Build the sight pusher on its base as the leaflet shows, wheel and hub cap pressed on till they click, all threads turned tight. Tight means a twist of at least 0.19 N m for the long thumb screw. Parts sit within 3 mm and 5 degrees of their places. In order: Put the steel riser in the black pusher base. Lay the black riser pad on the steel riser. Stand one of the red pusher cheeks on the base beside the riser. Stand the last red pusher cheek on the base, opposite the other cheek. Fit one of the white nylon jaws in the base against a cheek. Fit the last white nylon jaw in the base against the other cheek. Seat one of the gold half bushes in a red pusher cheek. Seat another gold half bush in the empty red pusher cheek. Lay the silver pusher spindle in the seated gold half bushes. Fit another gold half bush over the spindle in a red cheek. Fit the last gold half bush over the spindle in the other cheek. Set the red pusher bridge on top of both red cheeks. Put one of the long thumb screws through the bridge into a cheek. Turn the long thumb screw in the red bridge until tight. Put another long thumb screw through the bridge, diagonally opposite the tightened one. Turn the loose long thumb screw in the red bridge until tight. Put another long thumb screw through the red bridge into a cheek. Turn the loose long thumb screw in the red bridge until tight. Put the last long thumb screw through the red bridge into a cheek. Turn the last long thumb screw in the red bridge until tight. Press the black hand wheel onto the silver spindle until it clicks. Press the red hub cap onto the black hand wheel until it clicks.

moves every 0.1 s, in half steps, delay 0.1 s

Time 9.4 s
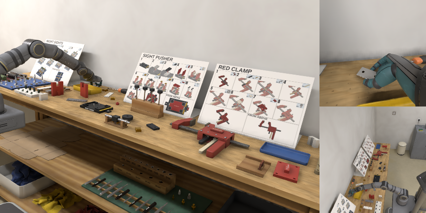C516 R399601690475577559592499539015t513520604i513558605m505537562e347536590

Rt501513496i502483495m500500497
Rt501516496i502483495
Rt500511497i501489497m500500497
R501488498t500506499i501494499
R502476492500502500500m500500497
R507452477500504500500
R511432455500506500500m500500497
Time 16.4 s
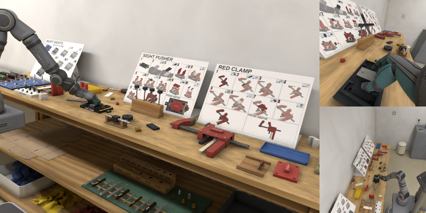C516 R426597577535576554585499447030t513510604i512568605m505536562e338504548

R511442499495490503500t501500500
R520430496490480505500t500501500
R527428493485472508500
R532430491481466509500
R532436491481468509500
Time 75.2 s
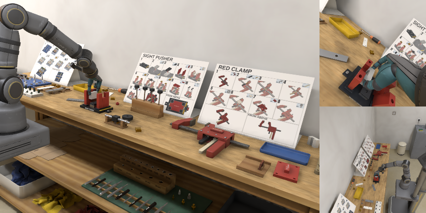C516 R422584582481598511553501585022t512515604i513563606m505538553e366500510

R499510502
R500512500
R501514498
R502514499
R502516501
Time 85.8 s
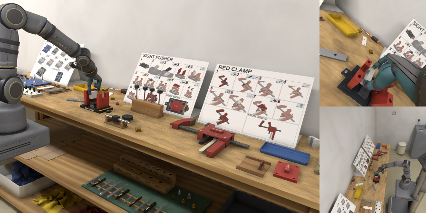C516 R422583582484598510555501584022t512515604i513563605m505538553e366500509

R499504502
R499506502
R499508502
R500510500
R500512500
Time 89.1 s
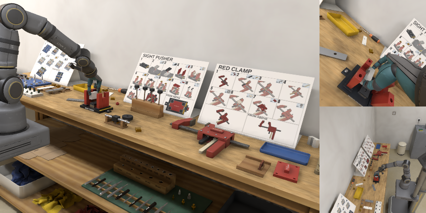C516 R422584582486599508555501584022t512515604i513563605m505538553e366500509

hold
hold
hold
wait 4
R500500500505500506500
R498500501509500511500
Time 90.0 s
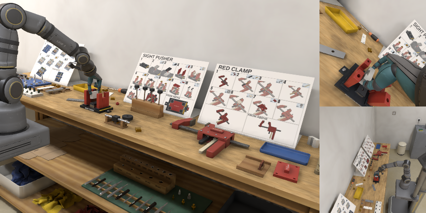C516 R423583581491600504556502583022t512515604i513563605m505538553e365500508

R496502501512500516500
R496502501510498515500
R499504502507498511500
hold
R499504502
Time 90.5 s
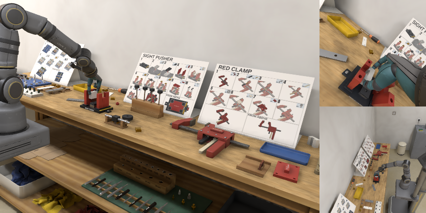C516 R422583582482598511555501583022t512515604i513563605m505538553e366500509

R498504499
R498508499
R500510500
R502512501
R502514501t502513498i501488498
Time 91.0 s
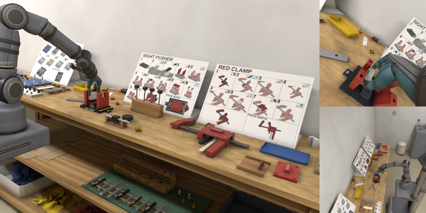C516 R421585582482598511555501584022t512515604i513563605m505538553e366500510

R502514501
R502516501
R502516501
R502518501
R500520500
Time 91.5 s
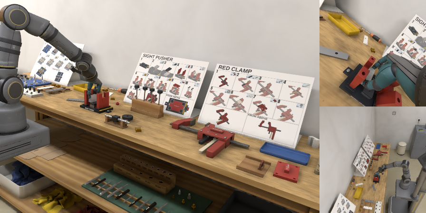C516 R422588582482598511555501584022t513516604i512563605m505538553e367501512

R500522500
R500518500
R502514499
hold
hold
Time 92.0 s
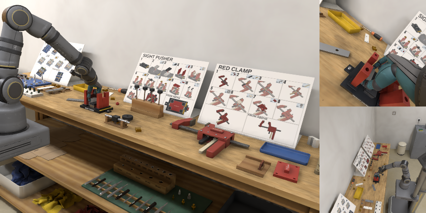C516 R421592582482598511555501584022t513516604i512563605m505538553e368501514

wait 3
Rt500506499i501494499
Rt500499500i500499500
Ri500501500
Rt500499500i500502500
Rt500498500i500502500
Rt500497500i500503500
Rt500492500i500507500m500499503
Rt500494500m500499506
Rm500499507
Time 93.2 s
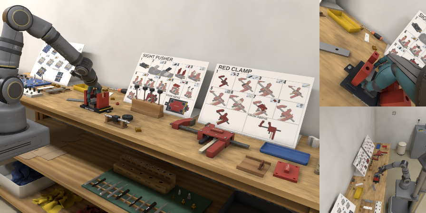C516 R422593582482598511555501584030t513510604i512568605m505537553e368501514

Rm500500505
Rm500500504
hold
hold
hold
R500490500
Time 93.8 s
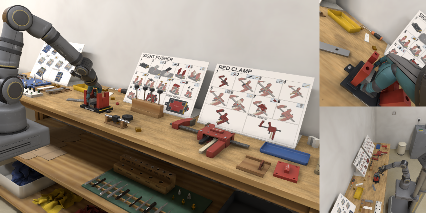C516 R422593582482598511555501584035t513506604i512572605m505536562e368501514

R500480500
R499460502
R502444501
R506430495498502499500
R512424489497504497500
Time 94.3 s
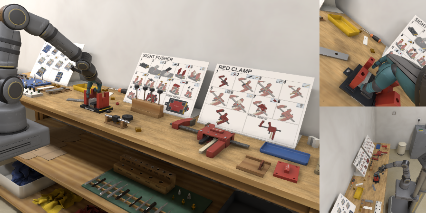C516 R421585582482598511555501584035t513506604i512572605m505536562e367501511

R523422471493510489500
R536422456490514485500
R546426443485518479500
R549434439483520478500
R542450450485516481500
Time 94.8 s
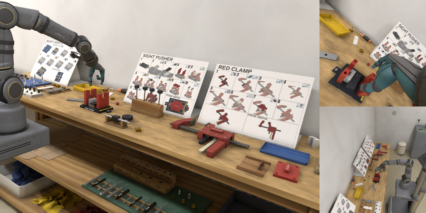C516 R428569573492600506562500578035t513506604i512572605m505536562e363499499

R529466465489512488500
R515484484
R506494493
hold
R502500501
hold
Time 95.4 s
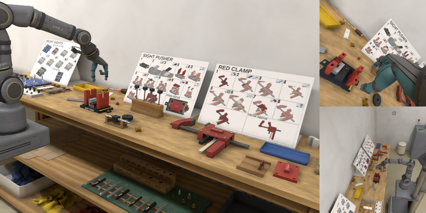C516 R433563567499600500568500574035t513506604i512572605m505536562e361499495

hold
B500497500
B500493500
B500487500
B500481500
B500475500
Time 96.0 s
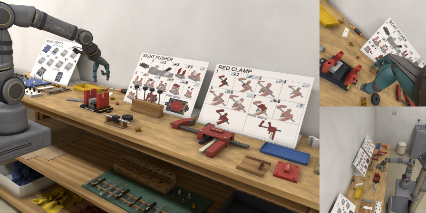C516 R436563565499600500568500574035t513506604i512572605m505536562e363499494

B500470501
B500465501
B500460501
B500455500
B500451501
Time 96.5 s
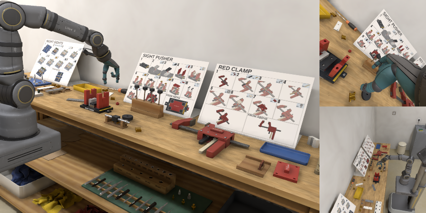C516 R450563556499600500567500574035t513506604i512572605m505536562e376499485

B500446501
B500442501
B499438501
B499435501
B500432501
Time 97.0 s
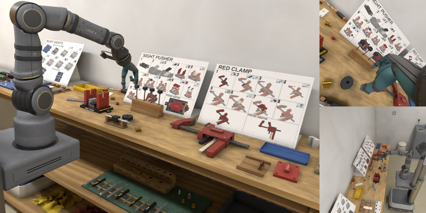C516 R474563540499600500567500574035t513506604i512572605m505536562e399499470

B500429501
B500426501
B500424501
B500422501
B500421501
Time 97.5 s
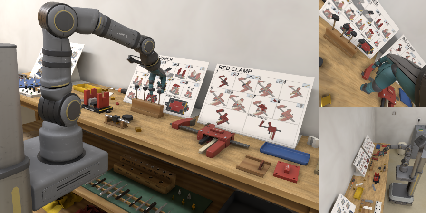C516 R507563518499600500567500574035t513506604i512572605m505536562e436499446

B500420501
B500419501
B500419501
B500420501
B500421501
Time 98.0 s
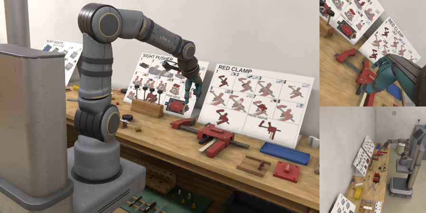C516 R538563498499600500567500575035t513506604i512572605m505536562e463499428

B499421501
B499423501
B500425501
B500427501
B500429501
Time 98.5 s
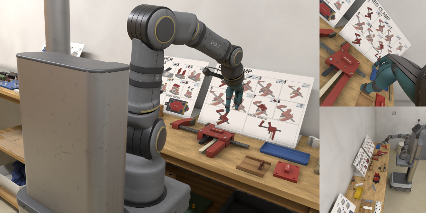C516 R570563477499600500566500575035t513506604i512572605m505536562e496499406

B500433501
B500436501
B500440501
B500444501
B500448501
